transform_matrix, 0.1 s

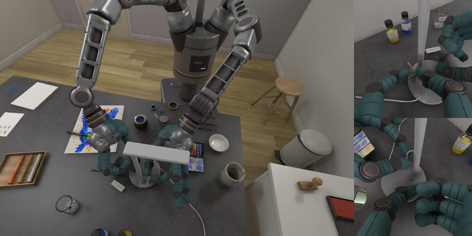R 924 -510 42, 53 41 -74, 62 -78 1, 0, tips 0 0 231, 37 18 174, 0 18 173, -37 18 173. L 980 -425 68, 49 -63 -61, -82 -58 -6, 12, tips 0 21 232, 37 -164 207, 0 -19 234, -37 -165 206. Camera 1228 -407 756, -60 15 -78, 17 98 6
right matrix: 0.570 0.624 0.535 0.924 0.466 -0.782 0.414 -0.510 0.676 0.013 -0.737 0.042; gripper: 0.000; thumb: 0.000 0.000 0.231; index: 0.037 0.018 0.174; middle: 0.000 0.018 0.173; ring: -0.037 0.018 0.173
left matrix: 0.313 -0.816 0.486 0.980 -0.525 -0.575 -0.627 -0.425 0.791 -0.058 -0.609 0.068; gripper: 0.012; thumb: 0.000 0.021 0.232; index: 0.037 -0.164 0.207; middle: 0.000 -0.019 0.234; ring: -0.037 -0.165 0.206

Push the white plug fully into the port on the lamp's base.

right matrix: 0.580 0.625 0.523 0.921 0.467 -0.781 0.415 -0.510 0.668 0.004 -0.744 0.033; thumb: 0.000 -0.005 0.234; index: 0.037 0.018 0.173; ring: -0.037 0.018 0.174
left matrix: 0.314 -0.816 0.486 0.980 -0.525 -0.575 -0.628 -0.423 0.791 -0.058 -0.609 0.068; thumb: 0.000 0.022 0.231; ring: -0.037 -0.164 0.207
